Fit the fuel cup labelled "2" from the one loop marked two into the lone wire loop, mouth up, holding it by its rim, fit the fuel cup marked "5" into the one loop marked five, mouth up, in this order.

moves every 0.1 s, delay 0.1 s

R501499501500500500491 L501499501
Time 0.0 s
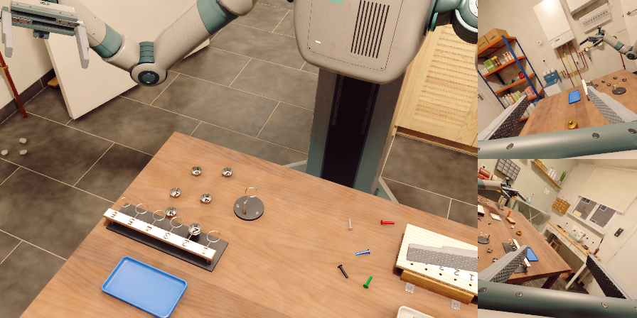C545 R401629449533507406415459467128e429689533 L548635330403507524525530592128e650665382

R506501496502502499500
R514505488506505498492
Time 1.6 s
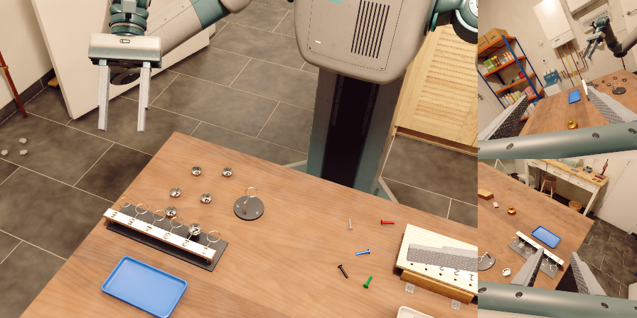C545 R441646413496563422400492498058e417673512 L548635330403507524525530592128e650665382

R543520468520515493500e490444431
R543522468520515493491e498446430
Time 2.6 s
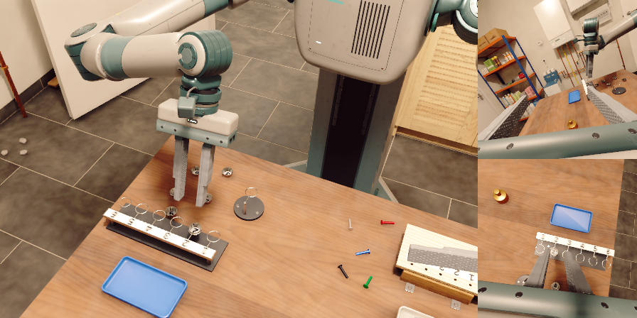C545 R472668390487593467406499534032e419635465 L548635330403507524525530592128e650665382

hold
hold
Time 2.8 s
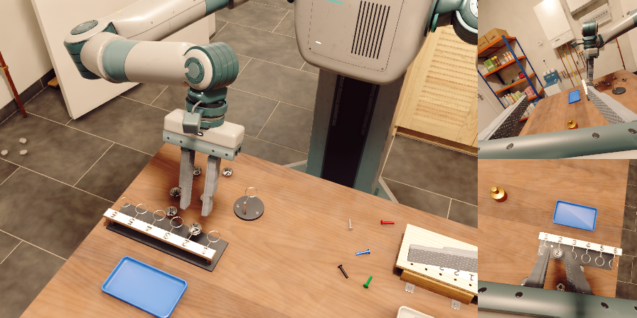C545 R474671389487594469407499536032e420632463 L548635330403507524525530592128e650665382

hold
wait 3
R500499502
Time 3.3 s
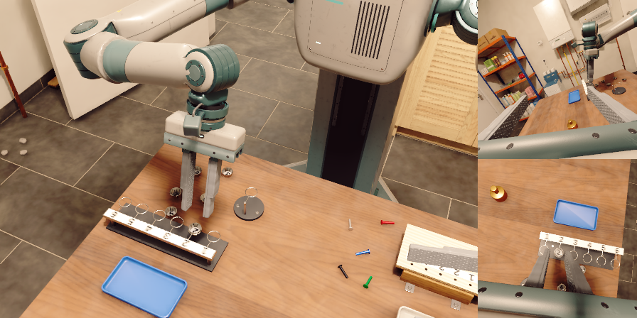C545 R474671389487594470407499537032e421631462 L549635330403507524525530592128e650666382

R499498503
hold
hold
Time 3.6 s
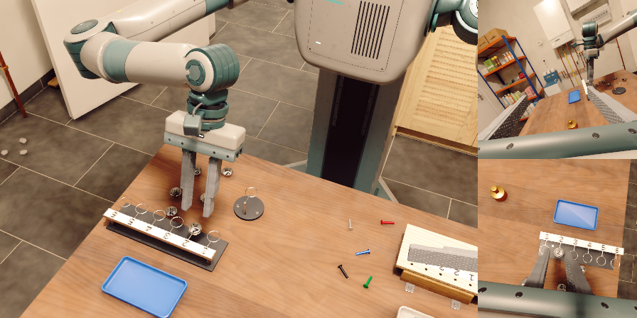C545 R474671389488594470407499537032e421631462 L548635330403507524525530592128e650666382

R500499501
hold
hold
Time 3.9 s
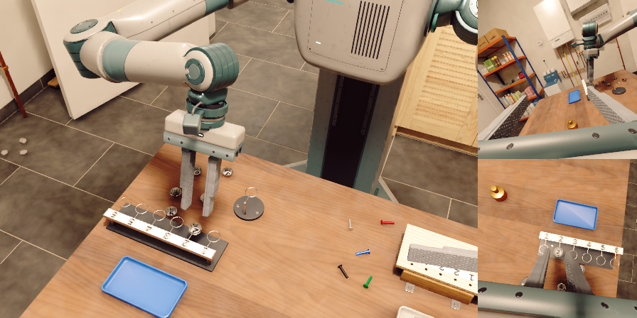C545 R474671389488594470407499537032e420631462 L548635330403507524525530592128e650666382

R499501501
R496509498
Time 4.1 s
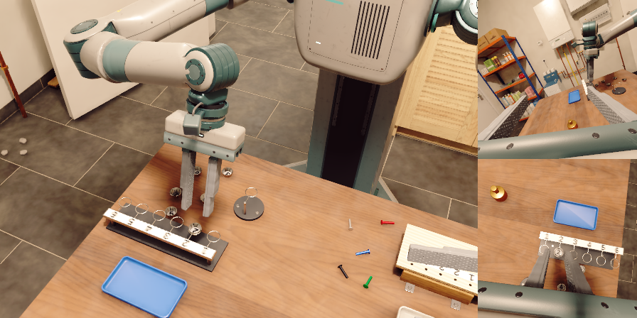C545 R474671389488594470407499537032e421631462 L548635330403507524525530592128e650666382

R493519496
R492527495499501499500
